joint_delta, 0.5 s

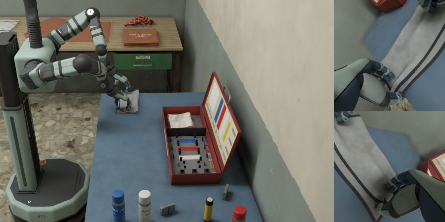R joints 117 23 52 117 48 26 -13, 492 -83 19, 0 1 -100, 98 18 0, 36, tips 13 15 104, 18 63 106, 3 64 105, -11 64 102. L joints 126 20 38 123 37 26 -8, 481 114 19, 1 0 -100, -99 15 -1, 36, tips 13 -15 104, 17 -63 105, 4 -64 105, -11 -64 102. Torso joints 662. Base. Camera 590 -1962 1132, 7 85 -52, 100 -6 3

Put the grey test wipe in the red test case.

R504503498521505510513501t500499500i500499499m500500500r500500500 L506503498520505510511501t500500500i500500500m500500500r500500500 B500500500
